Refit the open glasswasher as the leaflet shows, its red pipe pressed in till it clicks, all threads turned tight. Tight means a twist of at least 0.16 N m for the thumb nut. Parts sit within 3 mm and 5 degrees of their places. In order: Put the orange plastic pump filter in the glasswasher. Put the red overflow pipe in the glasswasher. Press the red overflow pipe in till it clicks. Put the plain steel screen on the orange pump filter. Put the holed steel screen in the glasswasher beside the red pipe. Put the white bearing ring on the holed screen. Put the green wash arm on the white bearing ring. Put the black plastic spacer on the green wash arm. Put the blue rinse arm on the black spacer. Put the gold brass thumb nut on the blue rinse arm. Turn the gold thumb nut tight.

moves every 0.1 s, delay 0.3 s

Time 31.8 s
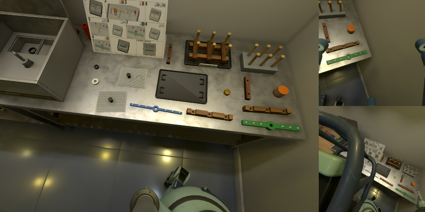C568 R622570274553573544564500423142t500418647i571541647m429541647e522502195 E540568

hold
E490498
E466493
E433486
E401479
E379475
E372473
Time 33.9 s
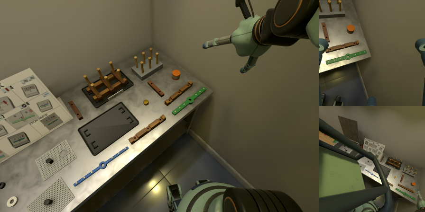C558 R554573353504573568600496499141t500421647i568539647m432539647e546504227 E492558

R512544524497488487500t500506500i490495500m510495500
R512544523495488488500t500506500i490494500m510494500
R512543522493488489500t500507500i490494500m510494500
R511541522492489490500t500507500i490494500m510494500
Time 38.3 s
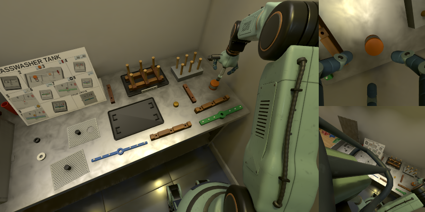C558 R581653399502600506544493590069t500457647i537522647m463522647e563549322 E492558

hold
R500500500
hold
R499502500
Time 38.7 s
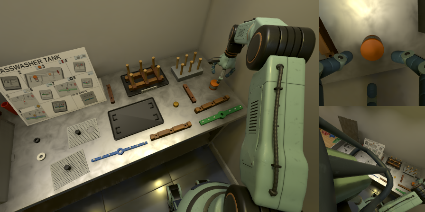C558 R583660401499600499537501593069t500457647i537522647m463522647e565557326 E492558

R494513500501500499500
R490524499501501499500
R493526499
R498524500
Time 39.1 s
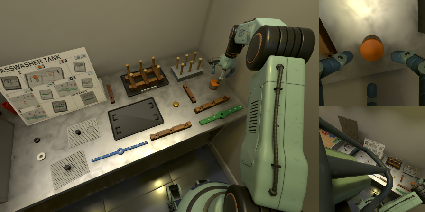C558 R582661401500600500537500593069t500457647i537522647m463522647e565557326 E492558

R500519500
R500514500
R500507500
hold
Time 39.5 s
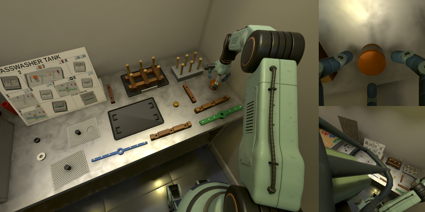C558 R580672401500600500538499592069t500457647i537522647m463522647e564563329 E492558

hold
hold
Rt500512500i490494500m510494500
hold
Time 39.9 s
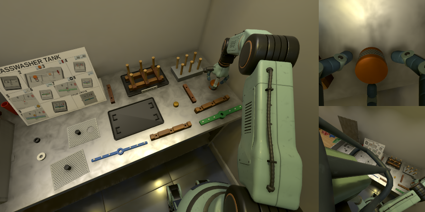C558 R580675401500600501538499592069t500457647i537522647m463522647e564564329 E492558

Rt500512500i489494500m511494500
Rt500504499i494496498m506496498
Rt500513495i483490493m517490493
Rt500524489i471483483m530482483
Rt500530485i465480478m536480478
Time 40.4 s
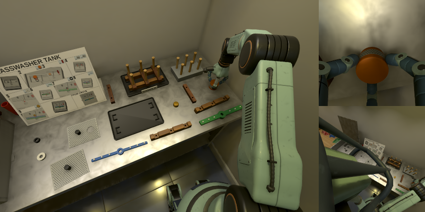C558 R580675401500600501538499592048t500468647i528516647m472517647e564564329 E492558

Rt500529486
Rt500528487
hold
hold
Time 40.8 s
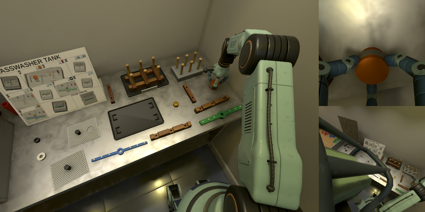C558 R580675401500600501538499592044t500471645i527515645m473516646e564564329 E492558

R498488498501499500500
R496474495503499499500
R491462490507498498500
R485458484510496497500
R481455480512496495500
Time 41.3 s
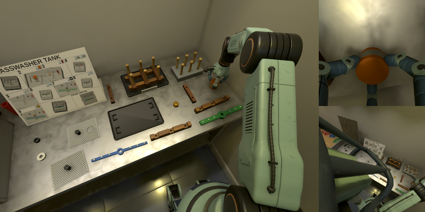C558 R579669400501600503537497593044t500471645i527515645m473516646e563558327 E492558

R480456478513496495500
R480456478513495496500
R479457477513495497500i465481479m534479478
R480458477514495497500
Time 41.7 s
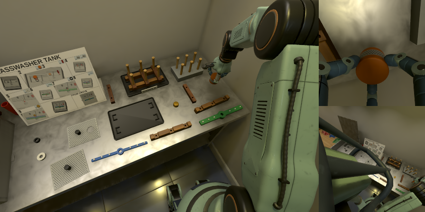C558 R572650393506598521531478593044t500471645i527515645m473516646e557534312 E492558

R480458478514495498500
R480458479514495498500
R482461480513495498500
R485468484510496499500
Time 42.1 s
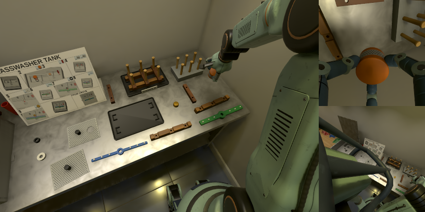C558 R563631384508590542522457587044t500471645i526515645m473515646e551516291 E492558

R490478489506498500500
R495489495503499500500
hold
hold
